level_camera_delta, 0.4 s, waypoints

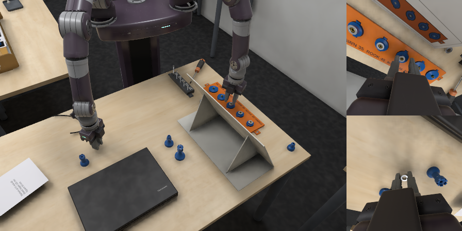R -314 911 652, 0 100 0, -37 0 -93, 19. L 277 892 898, 0 100 1, -83 -1 56, 28. Base. Camera 942, 0 75 67, 100 0 0

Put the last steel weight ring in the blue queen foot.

R499487500500500500481 L396469531501463500508 B500500500
